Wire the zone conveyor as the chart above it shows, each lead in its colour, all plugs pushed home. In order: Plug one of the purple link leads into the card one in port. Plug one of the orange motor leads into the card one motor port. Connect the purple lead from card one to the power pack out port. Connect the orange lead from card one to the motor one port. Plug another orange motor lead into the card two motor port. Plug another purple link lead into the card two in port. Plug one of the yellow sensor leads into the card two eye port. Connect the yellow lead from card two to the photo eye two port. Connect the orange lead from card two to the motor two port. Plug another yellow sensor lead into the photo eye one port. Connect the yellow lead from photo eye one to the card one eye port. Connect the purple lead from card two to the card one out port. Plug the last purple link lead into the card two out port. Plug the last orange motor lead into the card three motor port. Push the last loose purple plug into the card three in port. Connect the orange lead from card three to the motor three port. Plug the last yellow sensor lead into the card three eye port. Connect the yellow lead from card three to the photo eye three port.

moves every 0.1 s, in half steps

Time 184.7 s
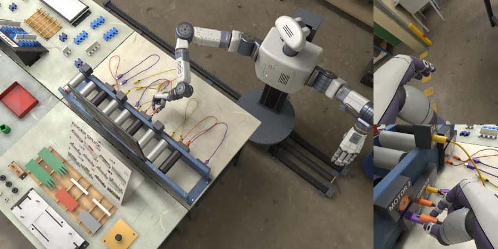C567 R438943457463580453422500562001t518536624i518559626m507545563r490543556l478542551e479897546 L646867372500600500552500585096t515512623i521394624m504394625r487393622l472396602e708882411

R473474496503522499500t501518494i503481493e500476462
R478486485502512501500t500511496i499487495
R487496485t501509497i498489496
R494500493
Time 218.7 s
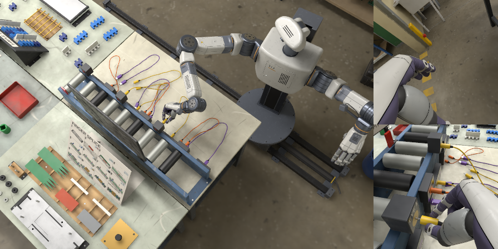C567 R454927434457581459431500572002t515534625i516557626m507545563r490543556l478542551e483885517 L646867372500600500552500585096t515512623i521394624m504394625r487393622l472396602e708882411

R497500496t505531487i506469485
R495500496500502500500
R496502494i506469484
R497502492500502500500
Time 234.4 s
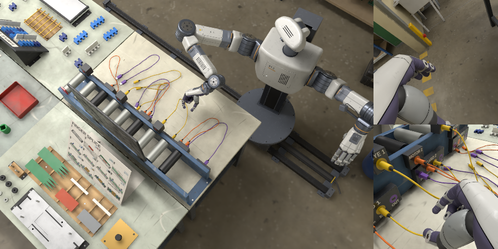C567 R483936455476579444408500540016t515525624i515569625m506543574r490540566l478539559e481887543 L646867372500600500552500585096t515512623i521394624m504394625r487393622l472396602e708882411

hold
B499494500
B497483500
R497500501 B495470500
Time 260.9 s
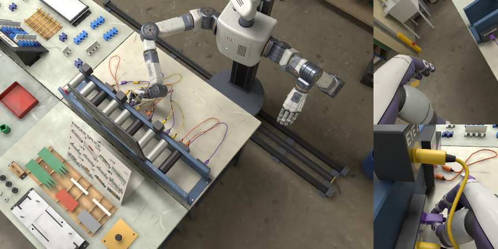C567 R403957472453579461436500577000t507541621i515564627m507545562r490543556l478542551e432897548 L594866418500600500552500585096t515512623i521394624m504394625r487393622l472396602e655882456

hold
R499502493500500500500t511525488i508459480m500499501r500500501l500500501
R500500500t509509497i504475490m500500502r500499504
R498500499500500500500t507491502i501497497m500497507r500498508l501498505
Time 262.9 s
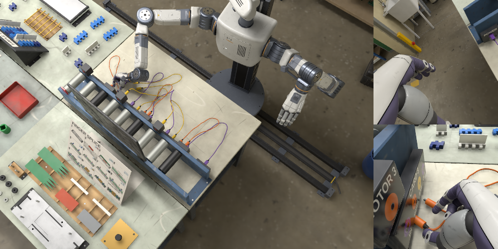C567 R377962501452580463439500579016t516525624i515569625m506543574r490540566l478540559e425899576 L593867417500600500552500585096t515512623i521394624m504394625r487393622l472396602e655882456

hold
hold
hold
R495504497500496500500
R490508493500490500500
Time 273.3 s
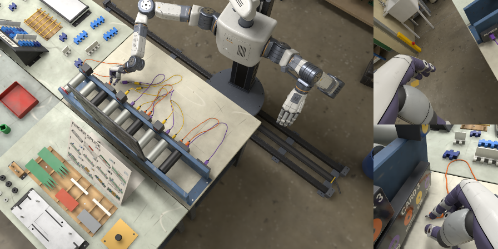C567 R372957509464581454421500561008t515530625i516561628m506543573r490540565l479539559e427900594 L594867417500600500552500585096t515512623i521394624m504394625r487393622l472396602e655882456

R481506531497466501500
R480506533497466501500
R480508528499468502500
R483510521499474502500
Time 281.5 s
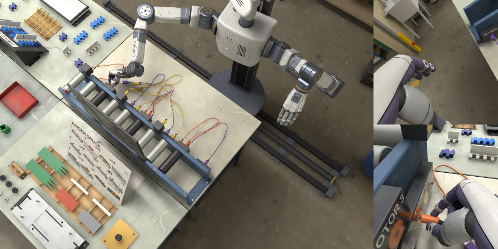C567 R371957503457581460431499572000t515537624i516560625m507545563r490543556l478542551e425900582 L594867417500600500552500585096t515512623i521394624m504394625r487393622l472396602e655882456

Rt508533483i507465481
R494502489500502500500t508534482i508465480
hold
R493502488500502500500
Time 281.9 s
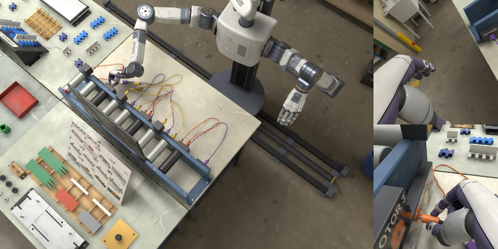C567 R371957503457581460432500573000t515538623i516560625m507545563r490543556l478542551e425900581 L594867417500600500552500585096t515512623i521394624m504394625r487393622l472396602e655882456

R493502488500504500500
R493504486
R492504485497502501500
R492504485497502501500
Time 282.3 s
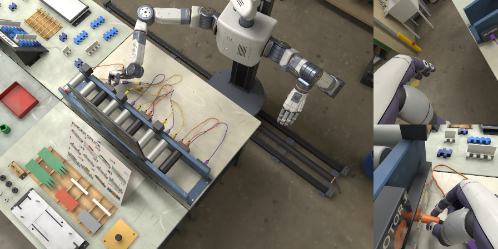C567 R371957502456581461434500575000t515538623i516560625m507545563r490543556l478542551e425900580 L594867417500600500552500585096t515512623i521394624m504394625r487393622l472396602e655882456

R492504485
R493504488500500500500
R493504488
R493504486
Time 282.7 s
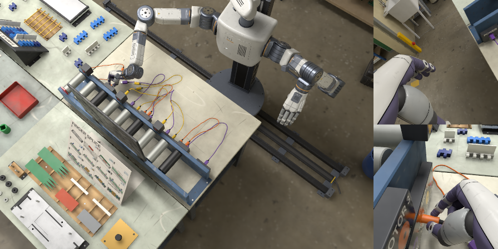C567 R370957502455581462435500576000t514538623i516560625m507545563r490543556l478542551e425900578 L594867417500600500552500585096t515512623i521394624m504394625r487393622l472396602e655882456

R492504485t510533483
hold
Rt506534482
hold
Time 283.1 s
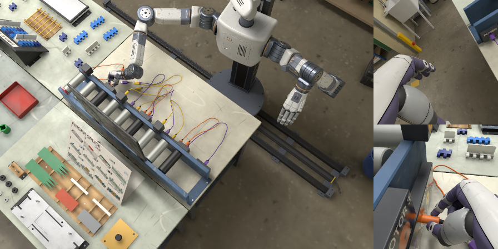C567 R370957502455581462435500576000t514538623i516560625m507545563r490543556l478542551e425900578 L594867417500600500552500585096t515512623i521394624m504394625r487393622l472396602e655882456

hold
hold
R498504495t507526488i506472487
R502502501500500500500t503509497i502490497
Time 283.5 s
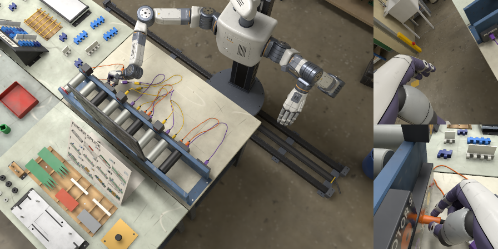C567 R370956502455581462435500576000t512539623i516560625m507545563r490543556l478542551e425900578 L594867417500600500552500585096t515512623i521394624m504394625r487393622l472396602e655882456

R502502501t501499500i500501500
R502500501t500497500i499503500
R505492504t500495500i499504500
R509484509t502487501i500509500m500499505r500498503l500498504
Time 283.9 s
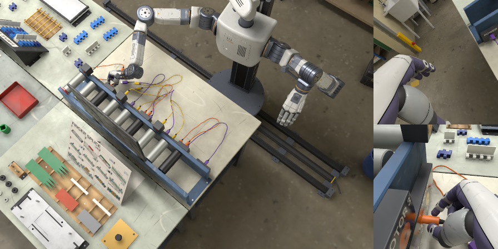C567 R370956502455581462435499576004t512535623i515564625m507545563r490543556l478542551e425900579 L594867417500600500552500585096t515512623i521394624m504394625r487393622l472396602e655882456

R523474517500506500500t502489501i500508500m500499504r500499503l500499503
R536470526500514500500t502493501i500503500m500499508r500498506l501498506
R548488529500524500500m500500506r500499504l501499504e501490503
R554508530499530502500t501499500m499500506l500500503e501492489
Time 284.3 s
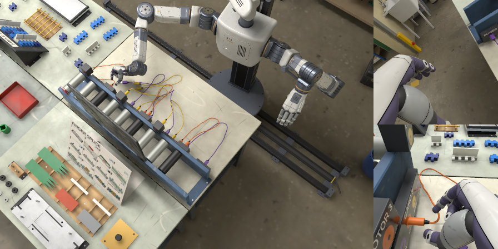C567 R377951507451581466443500582017t514525624i515570625m507543571r490541562l479539557e425898582 L594867417500600500552500585096t515512623i521394624m504394625r487393622l472396602e655882456

R555520528499532502500i500499500m499500502r500500502l500500502e500502482
R555522528499534502500m500500502r500500502
R548532525500530500500r500500502
R540540519500524500500r500500502l501500501
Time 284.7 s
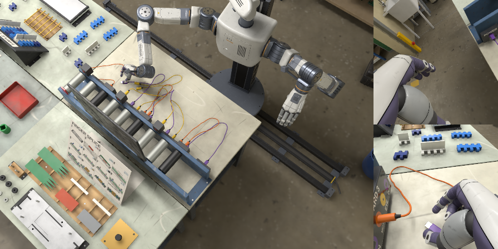C567 R388956514444580478463500593017t515524624i515570626m506543574r490541564l478539559e425899579 L594867417500600500552500585096t515512623i521394624m504394625r487393622l472396602e655882456

R522538510500514500500
R507528503500506500500
R500516500r500499501
R500506500
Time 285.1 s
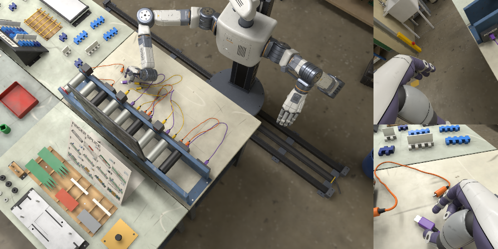C567 R391962515442579482469500595017t515524624i515570626m507543574r490541566l479539559e425902577 L593867417500600500552500585096t515512623i521394624m504394625r487393622l472396602e655882456

hold
hold
R495512497t500504500i500495500
R489524495
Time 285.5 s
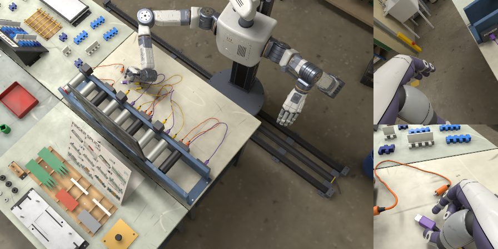C567 R391963515442579481469500595016t515525624i515569626m507543574r490540566l479539559e425902576 L594867417500600500552500585096t515512623i521394624m504394625r487393622l472396602e655882456

R491528496t500504500i500494500
R496524498t500504500i500494500
R500514500i500494500
Rt500503500i501494500
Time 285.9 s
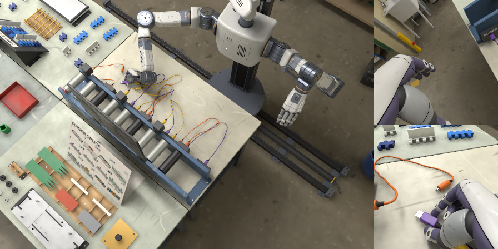C567 R390967514442579481469500595007t515530624i515561626m507543574r490540566l479539559e425904575 L594867417500600500552500585096t515512623i521394624m504394625r487393622l472396602e655882456

Rt500504500i501494500
R500506500t500503499i501495498
Rt501511496i502488495m500500497r500501498l500500498
Rt501518494i503482492r500500497
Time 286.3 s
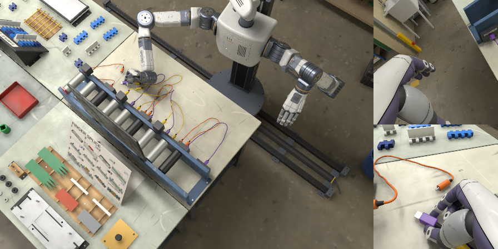C567 R390968514442579481469500595005t516531624i516558625m507544573r490540565l479539558e425904575 L594867417500600500552500585096t515512623i521394624m504394625r487393622l472396602e655882456

R499506502501500498500t501519493i503482492m500500497r500500497l501500497
R499504502i503482493m500500497r500500497
R499500502t500518494m500500497r500500497l501501497
R499496502m500500497r500500497
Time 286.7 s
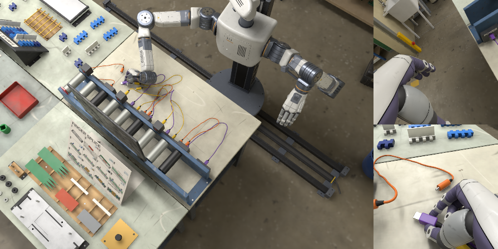C567 R390968514443580481469500595003t516532623i518558625m507544569r490540562l479539556e425904575 L594867417500600500552500585096t515512623i521394624m504394625r487393622l472396602e655882456

R499486502t500515496i501484494m500500497r500500497l500500498
R500476500500498500500t502509498i500490496m500500497r500501497l500500498
R498468495500490500500t503507498i499492497m500500497l500500498
R494464489500480500500m500500497r500501498l500501498
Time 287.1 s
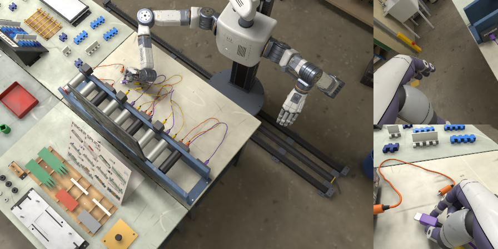C567 R389963514443580480466500594004t515532624i516558625m507544566r490541558l479540553e425902577 L594867417500600500552500585096t515512623i521394624m504394625r487393622l472396602e655882456

R492474485500472500500m500501498
R491486482500468500500t502508498m500501498r499501498l500501499
R491492481499464502500
R489490481499464502500
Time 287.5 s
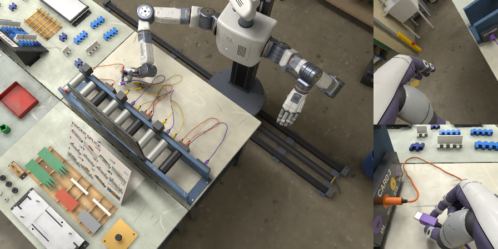C567 R388959509450580465443500582005t516531624i516558625m507545563r490542556l478541551e425901582 L593867417500600500552500585096t515512623i521394624m504394625r487393622l472396602e655882456

R491490482500466500500t501509498i501491497r500502499
R490492480500466500500t501508498i501493498l500501500
R483494474499468502500e502494523
R479494470497474501500t501509498i501491497
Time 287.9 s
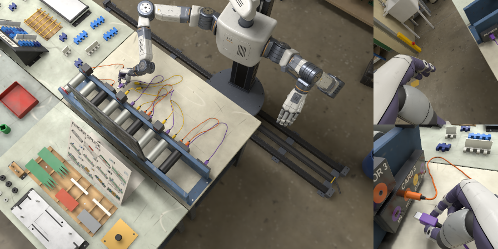C567 R385958505459580456427500568005t516531624i516558625m507545563r490543556l478542551e426900588 L594867417500600500552500585096t515512623i521394624m504394625r487393622l472396602e655882456

R480496473498484499500t501508498i501492497
R483498479
R490500489
hold
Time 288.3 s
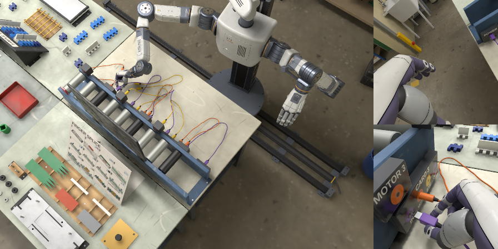C567 R382957500462580452422500562005t516531624i516558625m507545563r490543556l478542551e426900587 L594867417500600500552500585096t515512623i521394624m504394625r487393622l472396602e655882456

R500500500
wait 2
R500500500500496500500
R498500499498494499500
R496500500496488498500
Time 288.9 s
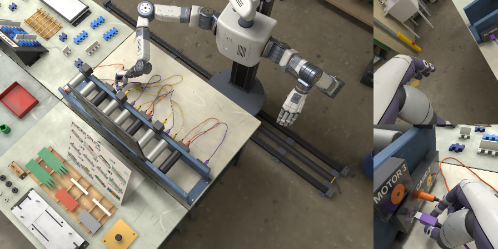C567 R382957500464579451421501561005t516531624i516558625m507545563r490543556l478542551e426900588 L594867417500600500552500585096t515512623i521394624m504394625r487393622l472396602e655882456

R496500500497484496500
R495500502497486496500
R496500500496490498500
hold
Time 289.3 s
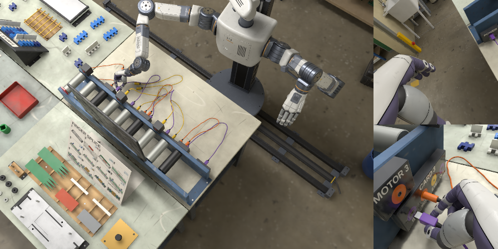C567 R381957500470579446415504553005t516531624i516558625m507545563r490543556l478542551e426901592 L594867417500600500552500585096t515512623i521394624m504394625r487393622l472396602e655882456

hold
hold
R500500500502498501500
R498500499
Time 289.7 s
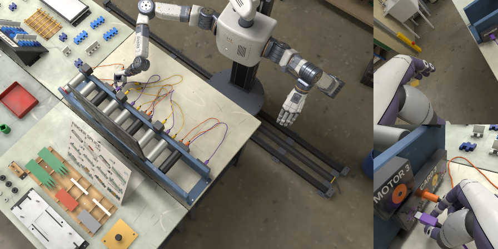C567 R381957500471579446414503552005t516531624i516558625m507545563r490543556l478542551e426901593 L594867417500600500552500585096t515512623i521394624m504394625r487393622l472396602e655882456

R495500496
R494502490
R493502488500502500500
R493500488500504500500
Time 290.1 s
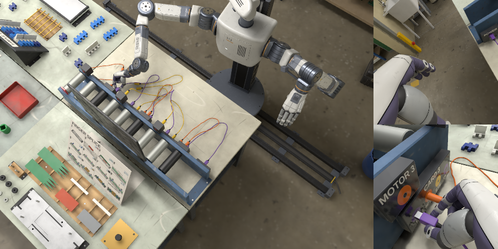C567 R380957498470579446415503552005t516531624i516558625m507545563r490543556l478542551e426901591 L594867417500600500552500585096t515512623i521394624m504394625r487393622l472396602e655882456

R494500493
R498500495t502510497i502491497
Rt502512496i502489496
Rt502514496i502487496
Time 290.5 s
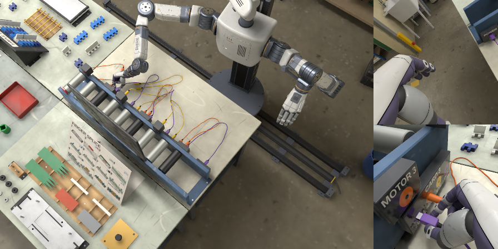C567 R379957497470579447415503553004t516532624i516558625m507545563r490543556l478542551e426901589 L594867417500600500552500585096t515512623i521394624m504394625r487393622l472396602e655882456

Rt502515495i502485494
R499500497499502502500t503521493i504479492
R499500497500504500500t504532486i506469484m500500501r500500501
R498500495500506500500t505534484i506466481
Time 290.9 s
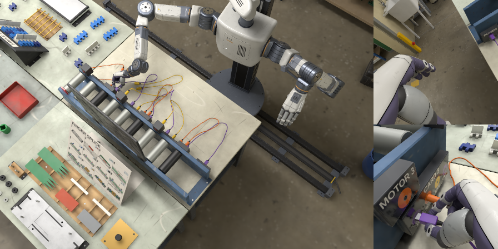C567 R379957498468579447416503555003t516534623i520559626m507545563r490543556l478542551e426901589 L594867417500600500552500585096t515512623i521394624m504394625r487393622l472396602e655882456

R501500489500512500500t504533484i503464479
R502502490502516501500t506533484i506464480m500500499r500500499
R502502492500518500500
R502502492500516500500
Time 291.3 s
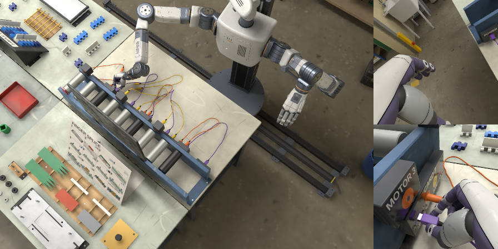C567 R379957497463579451422503563002t515534623i516559625m507545563r490543556l478542551e425900583 L594867417500600500552500585096t515512623i521394624m504394625r487393622l472396602e655882456

R498502490500514500500
R496502489500510500500
R496502489500508500500
R494502489500506500500
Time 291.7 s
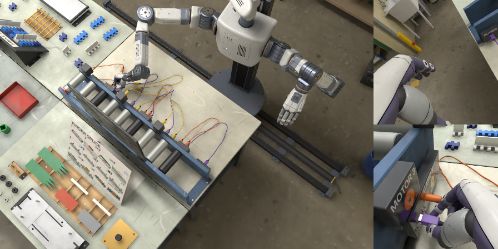C567 R379957496459579455429503570002t513535623i516559625m507545562r490543556l478542551e425900579 L594867417500600500552500585096t515512623i521394624m504394625r487393622l472396602e655882456

R495502487500506500500
R493502486500506500500
R493504486499506502500t510532484
R492504483499506502500
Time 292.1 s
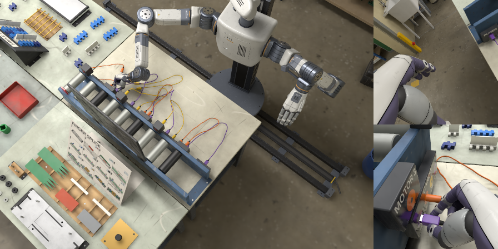C567 R379957495456579457432502573001t512535623i516559626m507545562r490543556l478542551e425900576 L594867417500600500552500585096t515512623i521394624m504394625r487393622l472396602e655882456

R492504483500504500500
R491504482t507531484
Re501494487
R492504485
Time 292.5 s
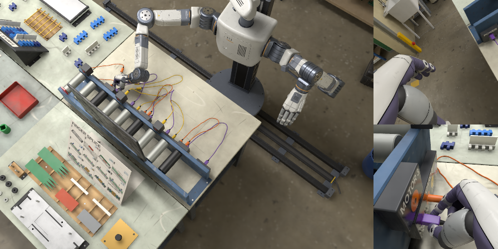C567 R378957494456579458434502575001t511536622i516560626m507545562r490543556l478542551e425899574 L594867417500600500552500585096t515512623i521394624m504394625r487393622l472396602e655882456

R493504486
hold
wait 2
R499504493500500500500t505516494i504479492
R500502500t500499500i500499500
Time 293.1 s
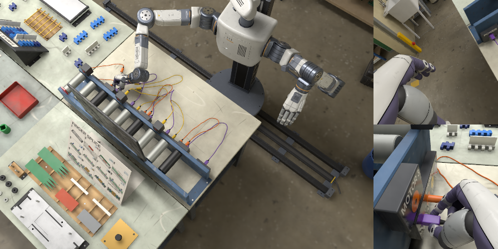C567 R378957495455579459434502575001t511536622i517560626m507545562r490543556l478542551e426899574 L594867417500600500552500585096t515512623i521394624m504394625r487393622l472396602e655882456

R500500500t500498500i499502500
Rt499496500i498504500
R503490504t501491501i499509499m500500502r500499502l500499501
R507478512500498500500t502490502i499509499m500499507r500497503l501498505
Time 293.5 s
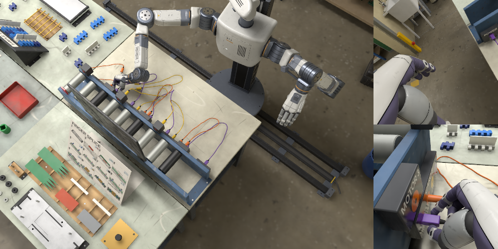C567 R378957494456579458434502575007t511533622i516564626m507545562r490543556l478542551e425899575 L594867417500600500552500585096t515512623i521394624m504394625r487393622l472396602e655882456

R515464534500492500500t503494501i499505499m500499506r500499505l500499503
R519460558502484501500i500501500m500500506r500499503l501499505
R514472582504476502500t502499501i500499500m499500505r500500502l501499504
R508492595502468501500t501499501m499500502r500500502
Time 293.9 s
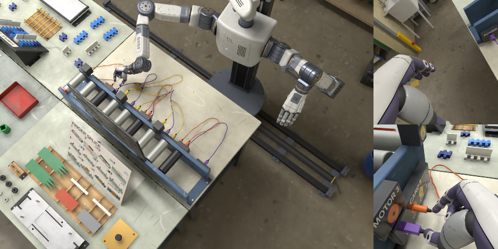C567 R382949503459579456428501569017t514525624i515571625m507544570r490541561l478540556e426899591 L594867417500600500552500585096t515512623i521394624m504394625r487393622l472396602e655882456

R505510597500462500500i500499500m500500502r500500502l500500502
R500516595500462500500m500500502r500500502l500500501
R496518593500464500500i500499500r500500502
R495522590500464500500r500500502
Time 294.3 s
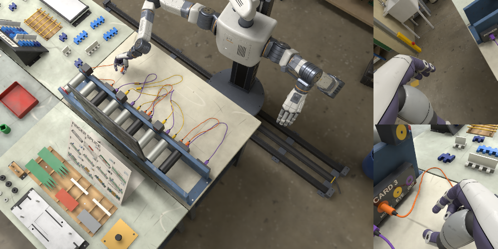C567 R383952526473580446411501545018t515524625i515570626m506543573r490541563l478539559e436909622 L593867417500600500552500585096t515512623i521394624m504394625r487393622l472396602e655882456

R497534582500468500500m500500501r500500502e571550598
R498544565499476502500e560540570
R500542538500486500500e537526539
R501534516500494500500e514508513
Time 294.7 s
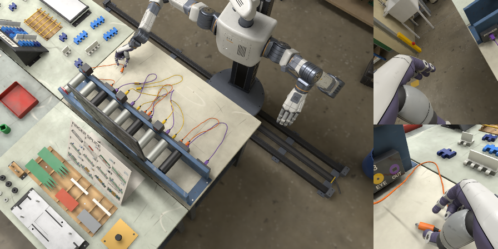C567 R383959539483580442404500528017t515524625i515570626m506543574r490541565l479539559e448918637 L594867417500600500552500585096t515512623i521394624m504394625r487393622l472396602e655882456

R501518503
hold
hold
hold
R496518489
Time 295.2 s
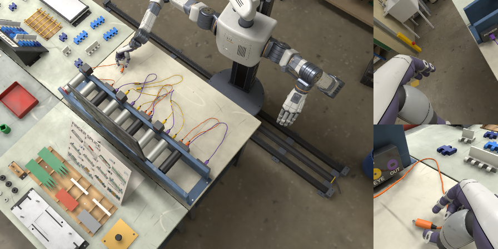C567 R383962540484580442404500527017t515524625i515570626m506543574r490541565l479539559e449918638 L594867417500600500552500585096t515512623i521394624m504394625r487393622l472396602e655882456

R493532481
R496530485
R498520495
R500512500
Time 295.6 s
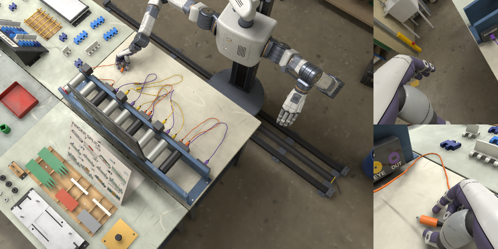C567 R382967537484580442404500527017t515524625i515570626m506543574r490541565l479539559e446916635 L593867417500600500552500585096t515512623i521394624m504394625r487393622l472396602e655882456

hold
hold
hold
R499504502t499505500i500495500
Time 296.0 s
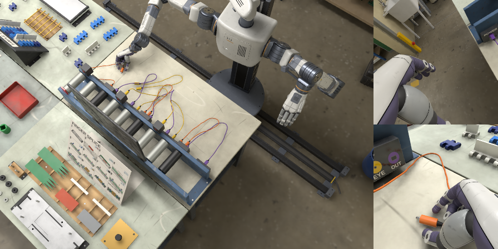C567 R382968538484579441404500527017t516524625i515570626m506543574r490541565l479539559e446916635 L594867417500600500552500585096t515512623i521394624m504394625r487393622l472396602e655882456

R500502500
Rt499506500i500494500
R500504500t499505500i500494500
Rt499505500i500494500
